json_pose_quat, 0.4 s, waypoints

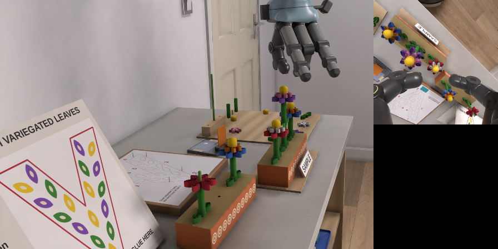R 414 414 251, -4 5 -100, -66 75 6, 42, tips 0 -34 158, 30 124 157, 0 32 161, -30 122 159. Camera 167 1375 442, 46 -84 -29, -89 -46 -7
{"arm": {"position": [0.414, 0.414, 0.251], "rotation": [0.010, 0.350, -0.936, -0.030], "gripper": 0.042, "thumb": [0.000, -0.034, 0.158], "index": [0.030, 0.124, 0.157], "middle": [0.000, 0.032, 0.161], "ring": [-0.030, 0.122, 0.159]}}

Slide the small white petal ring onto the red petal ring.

{"arm": {"position": [0.423, 0.257, 0.240], "rotation": [0.017, 0.384, -0.923, -0.027], "gripper": 0.043, "thumb": [0.000, -0.033, 0.158], "index": [0.030, 0.124, 0.158], "ring": [-0.030, 0.126, 0.156]}}
